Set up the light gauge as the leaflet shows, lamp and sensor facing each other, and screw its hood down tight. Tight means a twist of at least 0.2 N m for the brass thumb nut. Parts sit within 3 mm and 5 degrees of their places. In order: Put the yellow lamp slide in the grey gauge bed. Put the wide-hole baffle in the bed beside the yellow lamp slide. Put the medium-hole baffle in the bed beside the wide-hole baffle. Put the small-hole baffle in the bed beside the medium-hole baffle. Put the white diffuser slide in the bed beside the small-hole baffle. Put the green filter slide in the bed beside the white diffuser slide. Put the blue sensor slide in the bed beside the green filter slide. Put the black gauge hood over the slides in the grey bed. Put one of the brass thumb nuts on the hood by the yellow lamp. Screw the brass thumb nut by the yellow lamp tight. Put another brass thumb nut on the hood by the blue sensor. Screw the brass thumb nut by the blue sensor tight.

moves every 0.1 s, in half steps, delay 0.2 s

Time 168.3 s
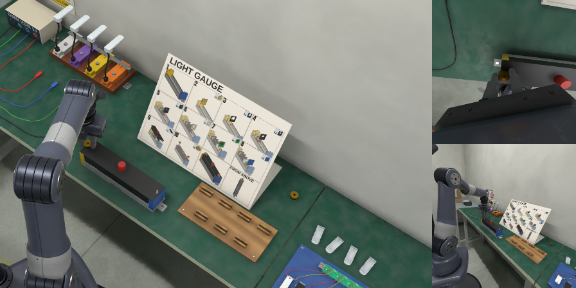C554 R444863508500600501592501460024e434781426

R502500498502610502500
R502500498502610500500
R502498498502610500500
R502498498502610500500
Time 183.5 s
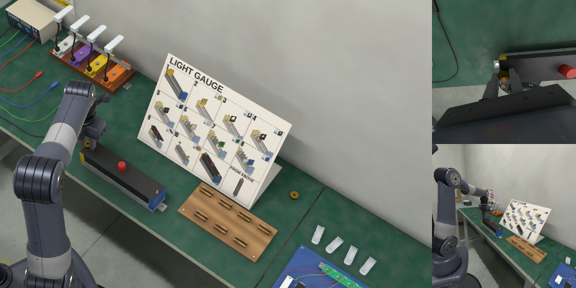C554 R444863508500600501587500451024e434781426

R504500500502612500500
R504500500502610500500
R504500498502608500500
R504500498502612500500
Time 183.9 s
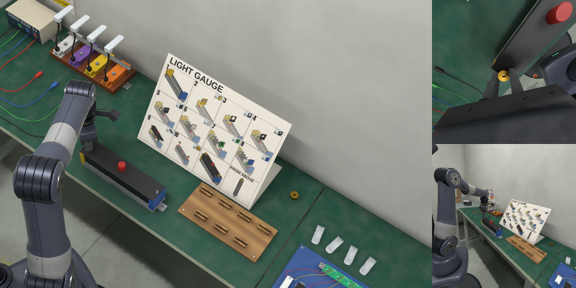C554 R444863508499600501524501403024e434781427

R504500498500610500500
R504500498500610500500
R504500498500610500500
R504500498502610500500
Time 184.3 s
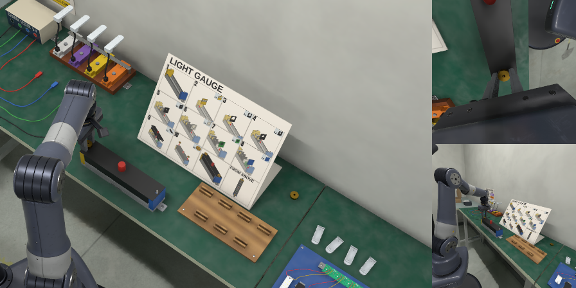C554 R444863508499600501445500417024e434781427

R504500496502610500500
R504500496500586500500
R502500496500542500500
hold
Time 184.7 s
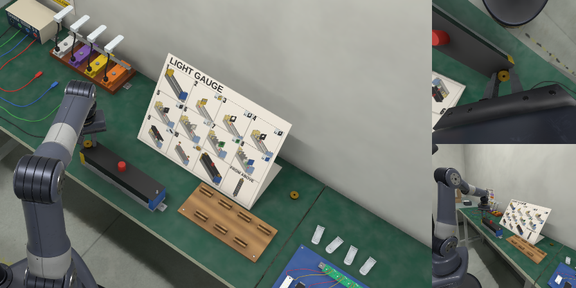C554 R444863508499600501402500482024e434781426

hold
R502500496498500500510
hold
hold
